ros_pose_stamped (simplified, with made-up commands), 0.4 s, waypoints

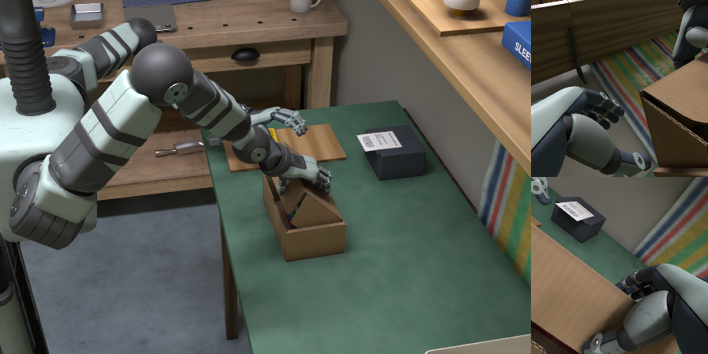R 538 -24 977, 10 26 -96, 99 0 10, 70, tips 13 -3 105, 17 76 106, 3 83 105, -10 86 103. L 549 124 991, 60 -63 -49, -46 23 -86, 54, tips 12 -6 105, 17 -73 105, 4 -73 106, -11 -73 102. Base. Camera 244 -1127 1835, 16 79 -59, 98 -19 0
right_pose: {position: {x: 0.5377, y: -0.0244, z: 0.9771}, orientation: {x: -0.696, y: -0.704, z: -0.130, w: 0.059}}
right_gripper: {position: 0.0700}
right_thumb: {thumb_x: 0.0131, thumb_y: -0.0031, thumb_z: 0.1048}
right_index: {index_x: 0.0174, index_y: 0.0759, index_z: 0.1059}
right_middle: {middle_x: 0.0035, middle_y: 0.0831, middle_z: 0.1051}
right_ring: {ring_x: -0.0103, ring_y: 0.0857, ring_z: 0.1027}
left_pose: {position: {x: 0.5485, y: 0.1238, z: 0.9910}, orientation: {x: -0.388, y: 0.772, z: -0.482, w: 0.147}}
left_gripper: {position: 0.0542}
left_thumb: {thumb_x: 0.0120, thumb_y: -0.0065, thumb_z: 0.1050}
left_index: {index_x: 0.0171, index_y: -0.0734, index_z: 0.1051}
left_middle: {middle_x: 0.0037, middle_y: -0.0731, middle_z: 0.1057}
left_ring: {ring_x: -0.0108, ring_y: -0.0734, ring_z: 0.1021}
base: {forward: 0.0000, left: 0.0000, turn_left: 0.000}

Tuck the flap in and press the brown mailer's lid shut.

right_pose: {position: {x: 0.5406, y: -0.0247, z: 0.9737}, orientation: {x: -0.693, y: -0.705, z: -0.144, w: 0.041}}
right_gripper: {position: 0.0500}
right_thumb: {thumb_x: 0.0132, thumb_y: 0.0036, thumb_z: 0.1060}
right_index: {index_x: 0.0174, index_y: 0.0730, index_z: 0.1057}
right_middle: {middle_x: 0.0034, middle_y: 0.0813, middle_z: 0.1051}
right_ring: {ring_x: -0.0104, ring_y: 0.0870, ring_z: 0.1018}
left_pose: {position: {x: 0.5522, y: 0.1300, z: 0.9955}, orientation: {x: -0.423, y: 0.767, z: -0.457, w: 0.156}}
left_thumb: {thumb_x: 0.0111, thumb_y: -0.0066, thumb_z: 0.1050}
left_index: {index_x: 0.0173, index_y: -0.0733, index_z: 0.1052}
left_middle: {middle_x: 0.0037, middle_y: -0.0729, middle_z: 0.1057}
left_ring: {ring_x: -0.0109, ring_y: -0.0733, ring_z: 0.1021}
base: {forward: -0.0004, left: 0.0005, turn_left: 0.000}
